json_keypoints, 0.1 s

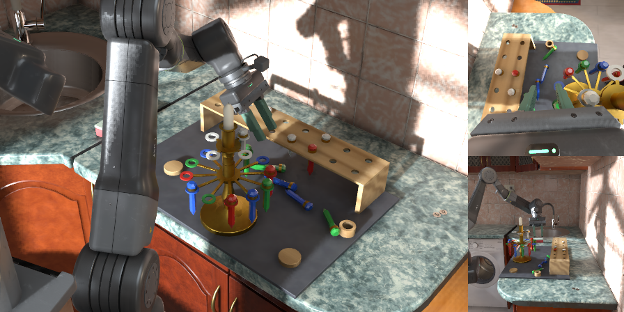R 571 -71 189, -7 -55 -83, -99 16 -2, 38. Base. Camera -538 -454 996, 74 30 -60, 38 -92 0
{"arm": {"points": [580.1, -5.2, 289.1, 600.2, -75.7, 189.7, 542.7, -66.4, 188.5]}, "base": [0.0, 0.0, 0.000]}

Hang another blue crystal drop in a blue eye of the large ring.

{"arm": {"points": [577.3, -75.5, 285.2, 598.6, -118.9, 171.5, 542.2, -104.2, 170.3]}}
